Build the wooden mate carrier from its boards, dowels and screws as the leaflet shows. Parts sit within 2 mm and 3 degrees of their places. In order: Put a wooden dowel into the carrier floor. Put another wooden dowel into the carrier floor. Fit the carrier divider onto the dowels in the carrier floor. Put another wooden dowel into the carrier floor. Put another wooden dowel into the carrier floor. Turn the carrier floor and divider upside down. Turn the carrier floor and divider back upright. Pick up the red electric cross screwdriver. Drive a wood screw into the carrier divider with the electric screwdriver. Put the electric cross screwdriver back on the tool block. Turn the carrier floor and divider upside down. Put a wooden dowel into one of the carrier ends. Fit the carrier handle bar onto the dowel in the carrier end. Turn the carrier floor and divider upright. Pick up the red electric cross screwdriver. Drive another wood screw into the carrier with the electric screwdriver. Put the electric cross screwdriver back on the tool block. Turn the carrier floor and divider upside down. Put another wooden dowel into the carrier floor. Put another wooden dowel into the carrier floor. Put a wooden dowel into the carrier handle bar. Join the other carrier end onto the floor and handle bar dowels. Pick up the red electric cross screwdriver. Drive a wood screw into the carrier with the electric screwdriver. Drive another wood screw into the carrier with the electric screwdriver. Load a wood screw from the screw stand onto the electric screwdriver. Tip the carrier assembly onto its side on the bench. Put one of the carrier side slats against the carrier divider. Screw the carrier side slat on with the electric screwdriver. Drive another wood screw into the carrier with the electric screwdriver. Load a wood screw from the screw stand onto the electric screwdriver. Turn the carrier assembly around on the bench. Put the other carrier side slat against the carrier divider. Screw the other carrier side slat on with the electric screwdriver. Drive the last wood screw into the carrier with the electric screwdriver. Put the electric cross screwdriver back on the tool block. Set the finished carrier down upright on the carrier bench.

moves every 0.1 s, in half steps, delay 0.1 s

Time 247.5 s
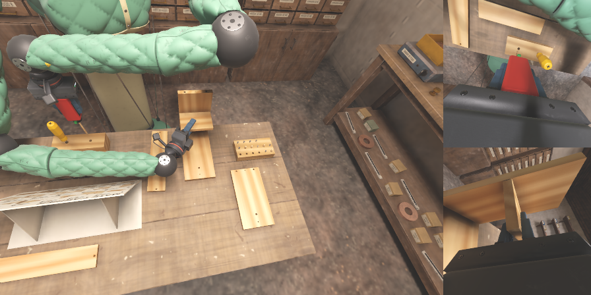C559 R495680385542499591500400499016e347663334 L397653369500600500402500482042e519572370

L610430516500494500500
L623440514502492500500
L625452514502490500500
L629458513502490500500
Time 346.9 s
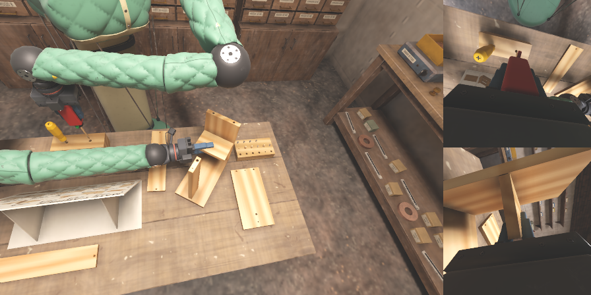C559 R515680357597500524500400500016e345643315 L392664368500600502599500517042e516597374

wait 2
L501506504
L498516502
L498518502
L498512502
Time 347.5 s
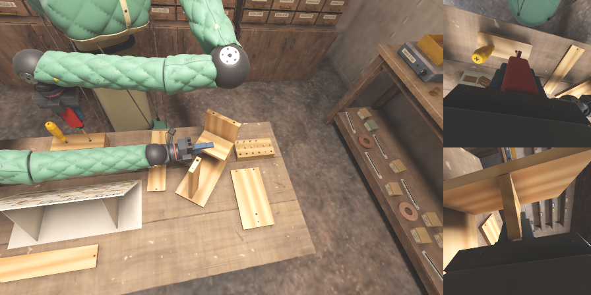C559 R515680357597500524500400500016e345643315 L392667368500600502599499517042e516598374

L501510504
L501508504
L501504504
hold
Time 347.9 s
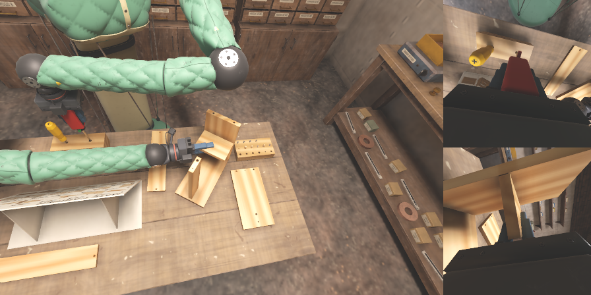C559 R515680357597500524500400500016e345643315 L392670368500600502599500517042e516600375

hold
hold
L500518502e505506503
L500542502e499518506
L501554504e501528510
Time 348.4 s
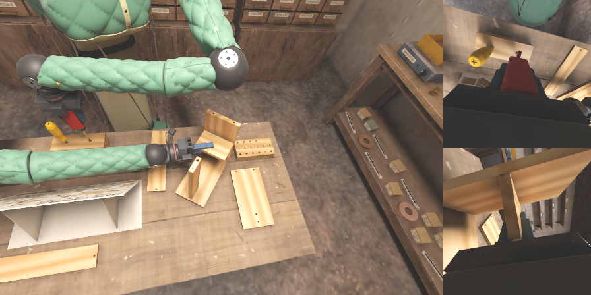C559 R515680357597500524500400500016e345643315 L392673368500600502599500517042e515602375

L501550504e501526510
L501538504
L500524502
L500508502
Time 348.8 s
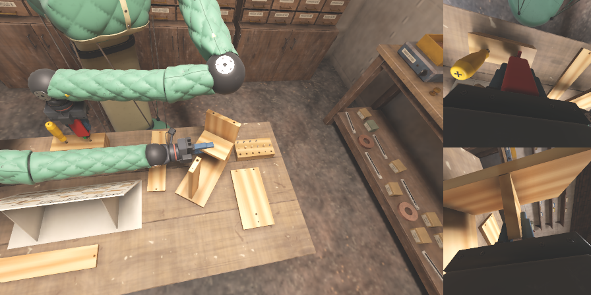C559 R515680357597500524500400500016e345643315 L392683368500600502599500517042e515606377

L501502504500500500524
hold
hold
L500496502
